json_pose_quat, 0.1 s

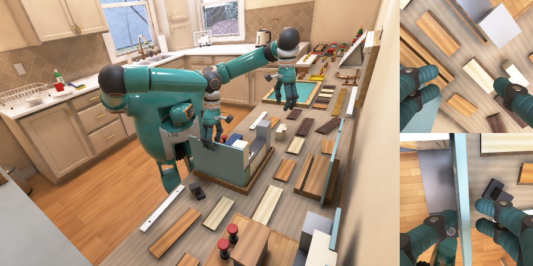R 392 49 197, 7 -11 -99, 50 -86 13, 18, tips 0 -18 146, 12 17 147, -12 17 146. L 408 364 279, 0 0 -100, -97 26 0, 57, tips 0 37 145, 12 -36 146, -12 -36 147. Base. Camera 987 -213 639, -81 29 -51, 41 90 -13
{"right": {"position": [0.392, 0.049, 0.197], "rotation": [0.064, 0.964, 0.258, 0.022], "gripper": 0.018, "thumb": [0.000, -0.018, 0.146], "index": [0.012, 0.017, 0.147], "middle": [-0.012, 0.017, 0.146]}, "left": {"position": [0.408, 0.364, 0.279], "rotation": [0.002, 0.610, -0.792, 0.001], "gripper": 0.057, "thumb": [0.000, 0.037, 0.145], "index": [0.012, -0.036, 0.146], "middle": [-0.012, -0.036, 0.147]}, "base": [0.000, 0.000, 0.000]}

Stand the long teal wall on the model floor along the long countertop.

{"right": {"position": [0.392, 0.045, 0.225], "rotation": [0.064, 0.965, 0.254, 0.022], "gripper": 0.019}, "left": {"position": [0.435, 0.372, 0.279], "rotation": [-0.020, 0.650, -0.759, 0.003], "gripper": 0.042, "thumb": [0.000, 0.032, 0.145], "index": [0.012, -0.032, 0.146], "middle": [-0.012, -0.032, 0.147]}}
